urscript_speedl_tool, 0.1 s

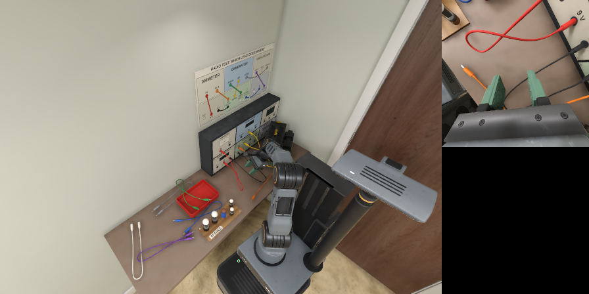R 177 929 816, -49 87 -6, -37 -14 92, 42. Base. Camera 1039, 1 68 73, 100 -1 0

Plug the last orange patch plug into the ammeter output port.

speedl(in_tool([0.040, -0.188, 0.064, 0.89, 0.42, -0.56]), a=5)
rq_move(142)
set_base([0.000, 0.000, 0.00])
